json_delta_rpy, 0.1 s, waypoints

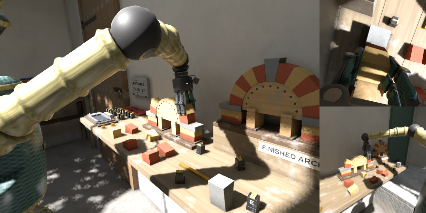R 807 -135 1011, 2 -14 -99, -99 -14 0, 48. Camera 296 -892 1246, 43 87 -23, 89 -46 -7

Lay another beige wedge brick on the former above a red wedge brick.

{"arm": {"position": {"x": -0.4, "y": 0.6, "z": -0.4}, "rotation": {"roll": 0.0, "pitch": -0.1, "yaw": 0.5}, "grip": 0.32}}
